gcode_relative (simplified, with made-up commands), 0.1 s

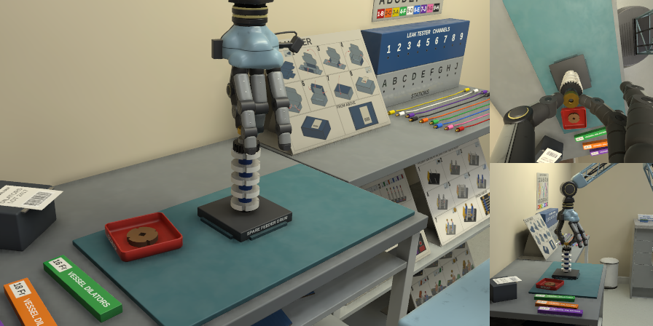R 636 38 202, 0 0 -100, -94 34 0, 25, tips 0 -26 175, 30 96 176, 0 22 177, -30 95 176. Camera -60 639 505, 70 -60 -38, -65 -76 2

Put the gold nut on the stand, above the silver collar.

G91 G1 X-0.4 Y0.4 Z-0.1 A0.0 B0.0 C-9.6 S9.6
